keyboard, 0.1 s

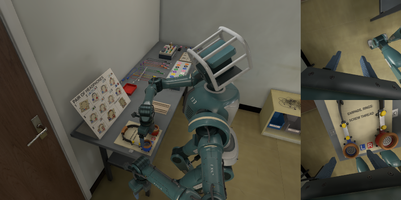R -26 851 719, 0 100 0, 41 0 91, 91. L -40 883 429, -1 100 0, 74 1 67, 57. Base. Camera 950, 0 62 78, 100 0 0

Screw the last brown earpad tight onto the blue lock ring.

R> d1 r12 z19
